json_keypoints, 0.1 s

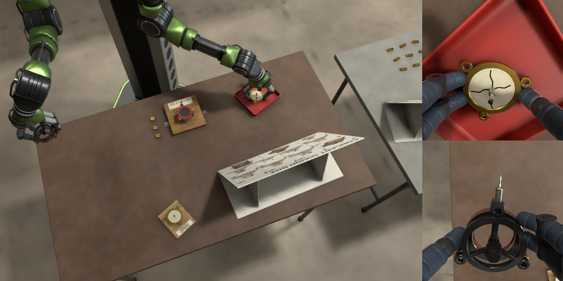R 561 -23 280, 0 0 -100, -71 70 0, 50, tips 0 -34 145, 12 32 147, -12 34 147. L 85 596 21, 0 0 -100, -19 98 0, 51, tips 0 34 145, 12 -35 146, -12 -33 146. Base. Camera 885 635 1341, -38 -12 -92, -27 96 -1
{"right": {"points": [561.1, -23.2, 399.6, 586.1, -47.7, 279.6, 535.7, 1.6, 279.7], "thumb": [0.0, -34.3, 145.4], "index": [11.5, 32.2, 146.7], "middle": [-11.5, 34.3, 146.9]}, "left": {"points": [85.8, 596.0, 140.6, 78.3, 630.3, 20.5, 92.1, 560.8, 20.7], "thumb": [0.0, 34.4, 145.2], "index": [11.5, -34.7, 146.4], "middle": [-11.5, -32.6, 146.5]}, "base": [0.0, 0.0, 0.000]}

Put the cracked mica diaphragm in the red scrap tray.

{"right": {"points": [561.0, -22.9, 400.2, 580.5, -42.0, 280.2, 541.2, -3.5, 280.3], "thumb": [0.0, -24.7, 143.6], "index": [11.5, 25.9, 145.7], "middle": [-11.5, 25.2, 145.5]}, "left": {"points": [85.8, 596.1, 139.9, 79.4, 623.2, 19.9, 90.8, 567.9, 20.0], "thumb": [0.0, 33.4, 145.2], "index": [11.5, -33.7, 146.4], "middle": [-11.5, -32.6, 147.5]}, "base": [0.1, -0.1, 0.000]}
